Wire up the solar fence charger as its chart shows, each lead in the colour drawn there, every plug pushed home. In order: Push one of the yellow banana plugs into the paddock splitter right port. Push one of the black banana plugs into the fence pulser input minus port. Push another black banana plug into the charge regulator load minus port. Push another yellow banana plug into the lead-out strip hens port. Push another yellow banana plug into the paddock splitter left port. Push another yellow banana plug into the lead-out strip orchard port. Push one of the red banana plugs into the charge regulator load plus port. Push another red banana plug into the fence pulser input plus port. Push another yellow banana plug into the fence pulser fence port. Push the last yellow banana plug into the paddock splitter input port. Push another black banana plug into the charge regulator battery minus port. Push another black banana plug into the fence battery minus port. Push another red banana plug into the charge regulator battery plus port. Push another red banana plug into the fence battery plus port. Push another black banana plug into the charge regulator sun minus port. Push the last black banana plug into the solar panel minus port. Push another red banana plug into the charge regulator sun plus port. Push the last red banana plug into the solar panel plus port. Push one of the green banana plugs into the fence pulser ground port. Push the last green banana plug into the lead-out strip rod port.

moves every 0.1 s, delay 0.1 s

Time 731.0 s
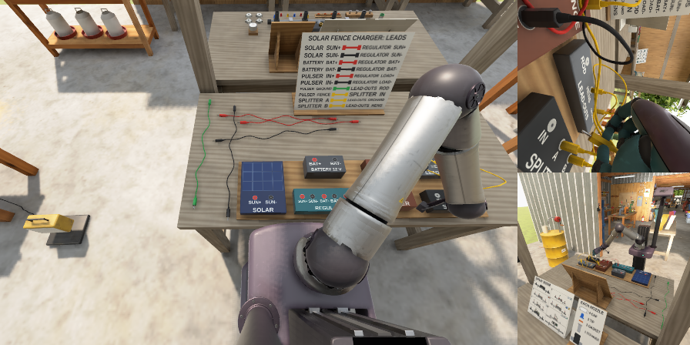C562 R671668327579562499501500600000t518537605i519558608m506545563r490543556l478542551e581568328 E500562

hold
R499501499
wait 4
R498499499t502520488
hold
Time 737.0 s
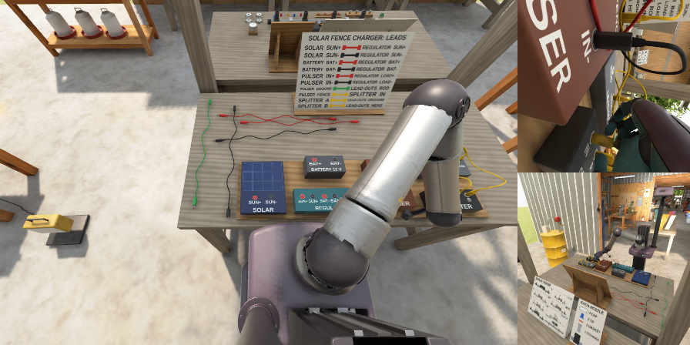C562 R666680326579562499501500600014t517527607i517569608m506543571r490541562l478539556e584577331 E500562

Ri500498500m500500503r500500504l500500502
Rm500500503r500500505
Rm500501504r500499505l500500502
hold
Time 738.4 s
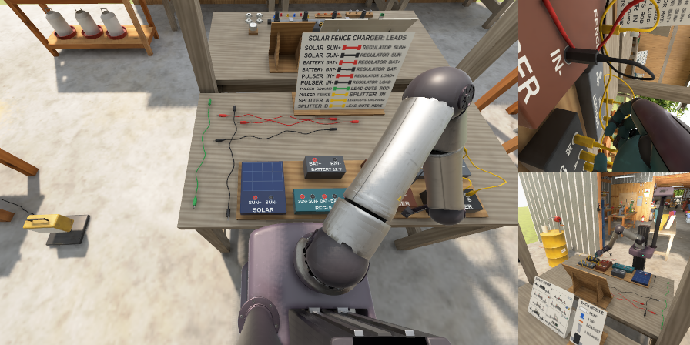C562 R661668326578562500500500600014t517527606i517567608m506543574r490540566l479539559e575563328 E500562

R469449527500500505500
R454465542500500505500e442460487
R446479551500500506500e443470491
R443489554500499507500e447477492
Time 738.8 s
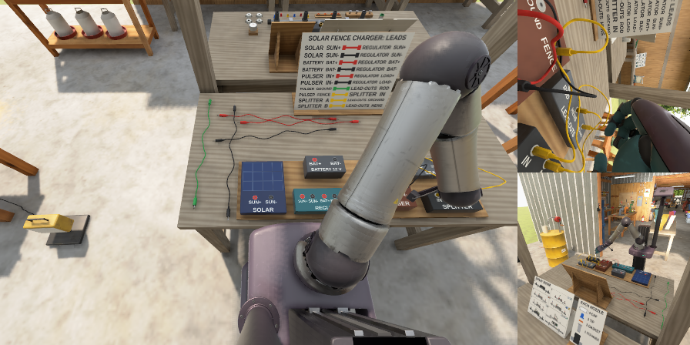C562 R651652336575566500500500600014t517527606i517567608m506543574r490540566l479539559e557547323 E500562

R442494555500499508500
R442496554500499508500
R441497554500499509500
R440498553500499510500
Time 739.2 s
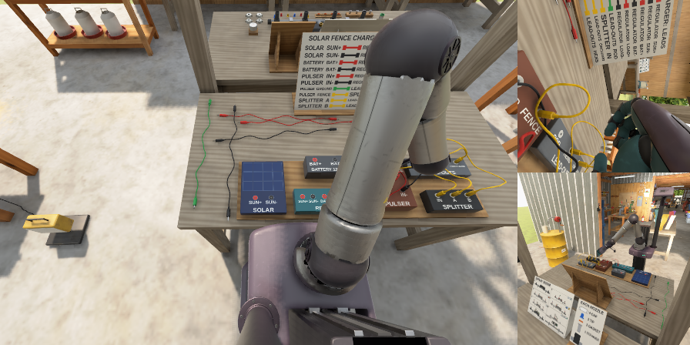C562 R631650355569573501499500600014t517527606i517567608m506543574r490540566l479539559e543541319 E500562

R438499551500498511500
R436498547500498511500
R435498544500498512500
R433498542499499513500
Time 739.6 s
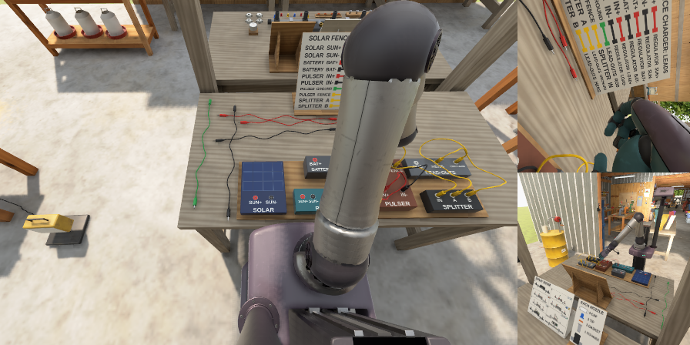C562 R610650373559581502497500600014t517527606i517567608m506543574r490540566l479539559e535538314 E500562

R432498539499499514500
R430498536499498514500
R428498533500498514500
R427498530500498514500
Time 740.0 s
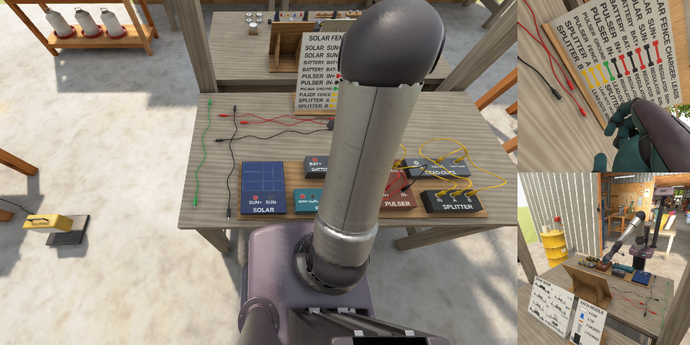C562 R586650387545589502496500600014t517527606i517567608m506543574r490540566l479539559e534536310 E500562

R426498527500498514500
R426498526499498513500
R425498524499498513500
R424499522499498513500
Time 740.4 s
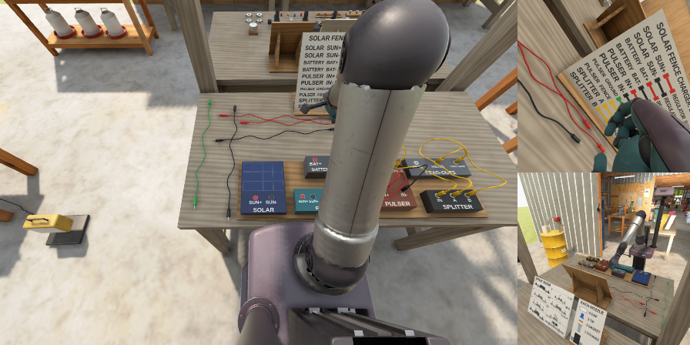C562 R560650397531595502493500600014t517527606i517567608m506543574r490540566l479539559e533536310 E500562

R424499520499499512500
R423499517499499511500
R422499514499499510500
R421499511500499510500
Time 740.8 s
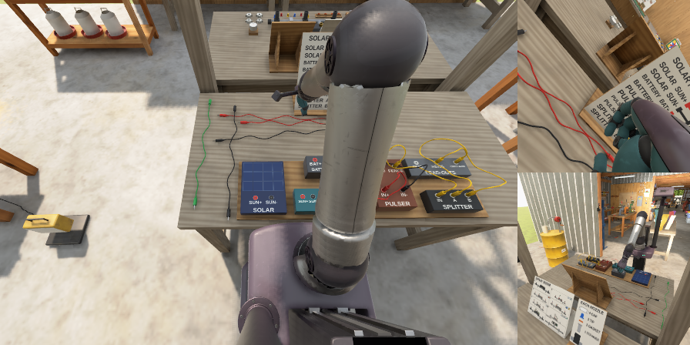C562 R534650404518598501492500600014t517527606i517567608m506543574r490540566l479539559e527537313 E500562

R421500508500499509500
R421499504500499508500
R421499501499499507500
R421499498500499506500
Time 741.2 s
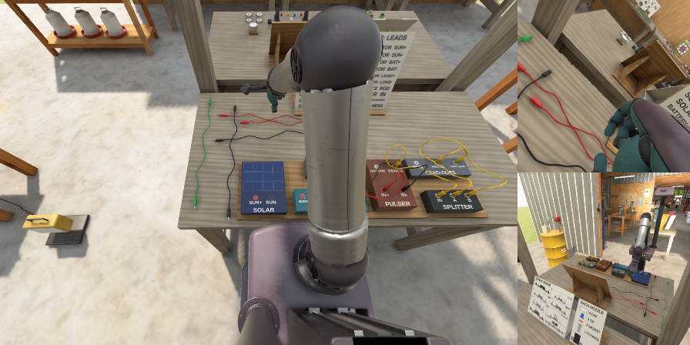C562 R506650407508600501491500600014t517527606i517567608m506543574r490540566l479539559e517540314 E500562

R421499496500499506500
R421499494500499505500e463512496
R421499492e463514496
R421499491500500502500e460517494
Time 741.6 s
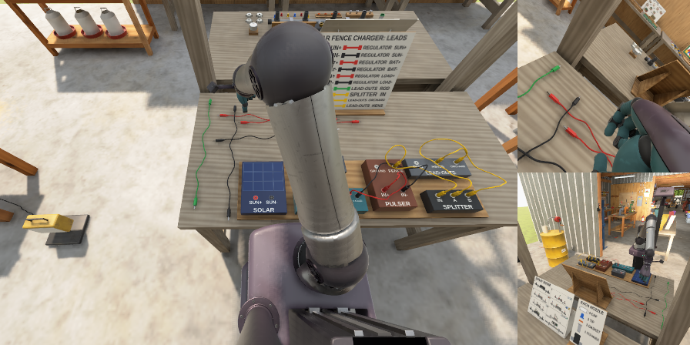C562 R479650407501600500490500599014t517527606i517567608m506543574r490540566l479539559e504544312 E500562

R420500491e458520493
R420502490500500501500e457525494
R421506491
R423514491
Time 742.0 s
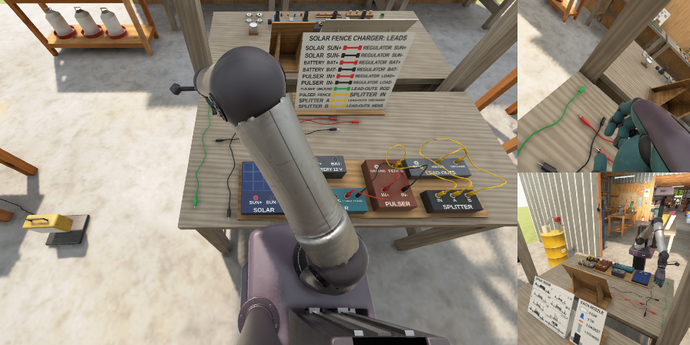C562 R451651404500600500490500599014t517527606i517567608m506543574r490540566l479539559e490552311 E500562

R426523491
R435537492
R447551493
R465560495
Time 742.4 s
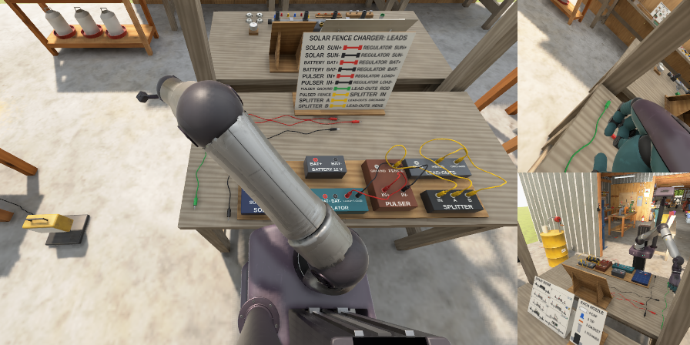C562 R427660402500600500490500599014t517527606i517567608m506543574r490540566l479539559e476567312 E500562

R482562497
R494552498
R499537499
R501521498
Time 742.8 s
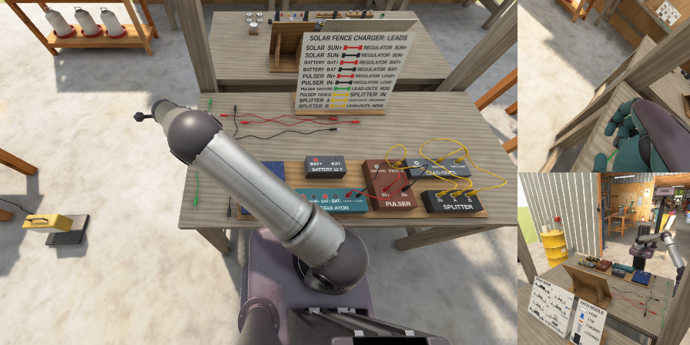C562 R420680401501600500490500599014t517527606i517567608m506543574r490540566l479539559e470581314 E500562

R501509499
hold
hold
hold
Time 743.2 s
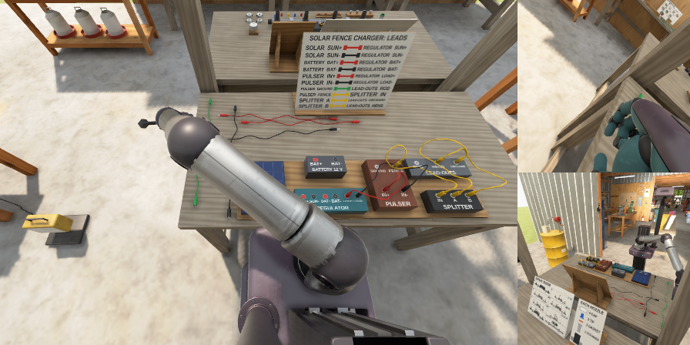C562 R420683401500600500490500599014t517527606i517567608m506543574r490540566l479539559e469582314 E500562

hold
hold
R502498499
R503498499
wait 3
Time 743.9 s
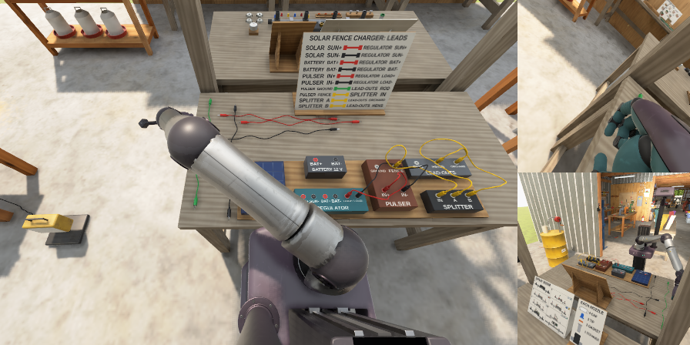C562 R420683401500600500490500599014t517527606i517567608m506543574r490540566l479539559e469582314 E500562

hold
B500495500
B500483500
B501468500
B501455501
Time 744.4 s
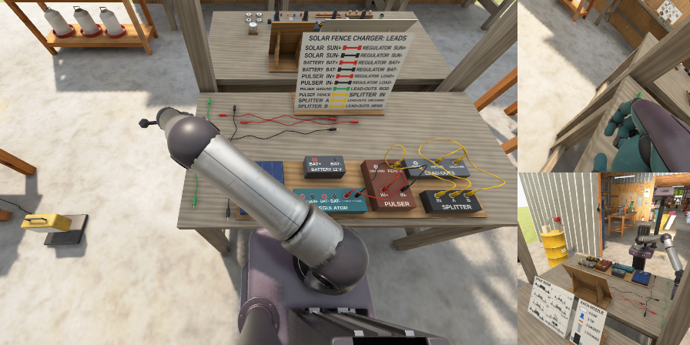C562 R421683401500600500490500599014t517527606i517567608m506543574r490540566l479539559e473581314 E500562

B501446501
B501442501
B501442501
R499500499 B501446501
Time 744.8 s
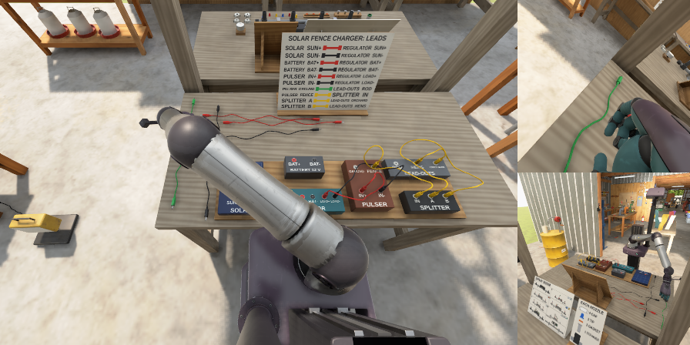C562 R421683402500600500490500599014t517527606i517567608m506543574r490540566l479539559e472582314 E500562

B501454501
B501465501
B500479500
hold
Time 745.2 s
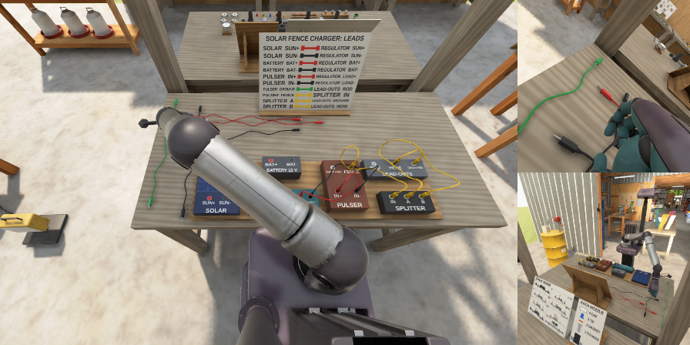C562 R419683402500600500490500599014t517527606i517567608m506543574r490540566l479539559e469582314 E500562

hold
hold
hold
hold
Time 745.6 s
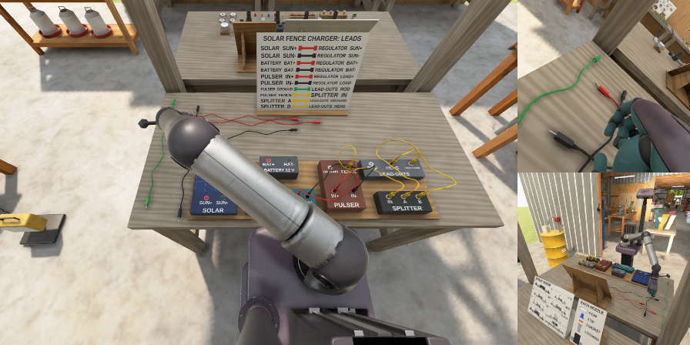C562 R420684401500600500490500599014t517527606i517567608m506543574r490540566l479539559e470582314 E500562

hold
hold
hold
R497502498
R492506498
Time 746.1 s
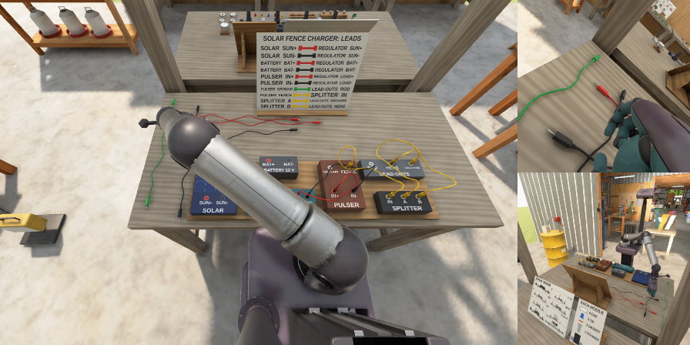C562 R420683402500600500490500599014t517527606i517567608m506543574r490540566l479539559e469582314 E500562

R483515497
R478523496
R479530496
R486532497
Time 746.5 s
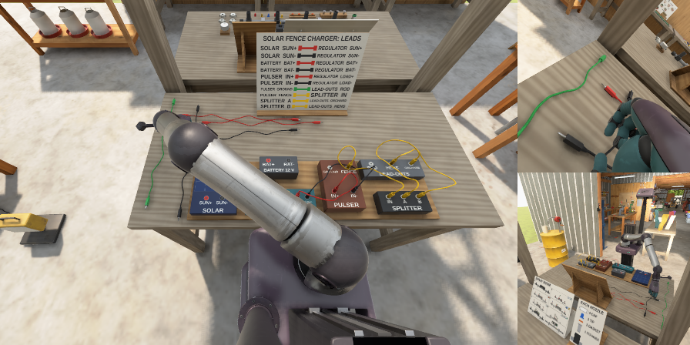C562 R414689401500600500490500599014t517527606i517567608m506543574r490540566l479539559e466591314 E500562

R493527498
R498518499
R500509499
hold
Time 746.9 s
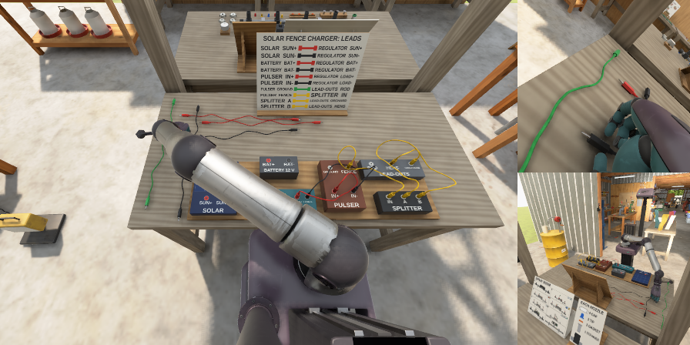C562 R412698400500600500490500599013t517527606i517567608m506543574r490540566l479539559e465598315 E500562

hold
hold
Rt500505500i500496501
hold
Ri500495500
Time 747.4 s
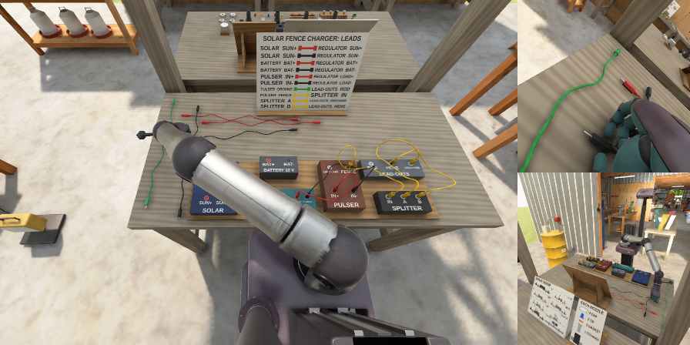C562 R411698401500600500490500599010t517529606i518565607m506543574r490540566l479539559e465599315 E500562

Rt500502500i500495500
hold
Rt500498500i500496500
Rt500496500i500496501
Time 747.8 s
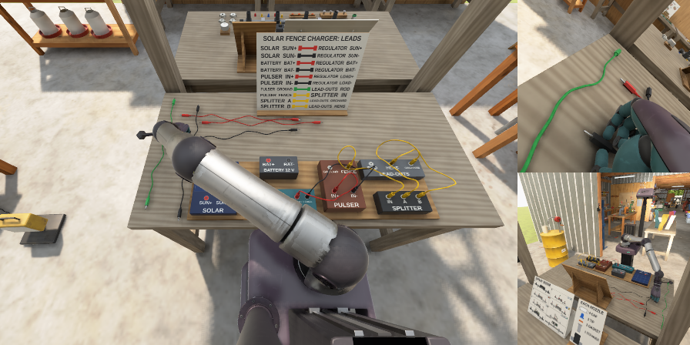C562 R411698401500600500490500599005t517532606i518560607m506543574r490540566l479539559e465599315 E500562

Rt500497500i500496500
Ri500496500
Ri500495500
hold
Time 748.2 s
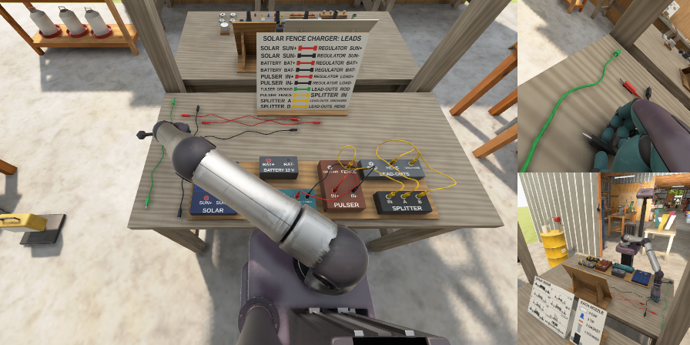C562 R411698401500600500490499599006t517529606i519556607m506543574r490540566l479539559e465599315 E500562

Rt501505498i501497498m500500499r500500499
Rt502516493i503489492m500500497r500500497l500500498
Rt503523488i505482486m500500497
R502497498t503523487i505480485m500500497r500500497l500500497
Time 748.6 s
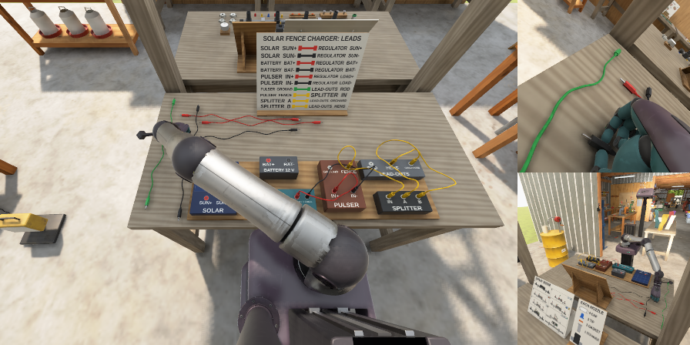C562 R411698401500600500490500599002t518532606i519555607m506543572r490540565l479539558e465599315 E500562

R501492499t503523486i506477483m500500497r500500497
R501483499m500500497r500500497l501501498
R501472499i506476481m500500497r500500497l501501498
R501468499m500500497r500500497l500501498
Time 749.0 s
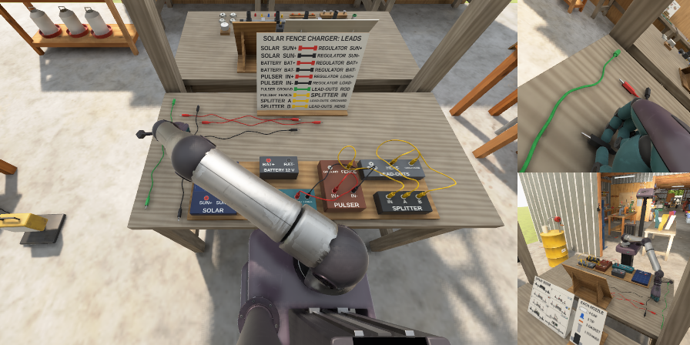C562 R411695401500600500490500599000t518534606i519555609m507543568r490540561l479540555e466595314 E500562

R501471499
R502480499t502522485i506476479m500500497r500501498l500500498
hold
R501495499m500501498r499501498l500501498
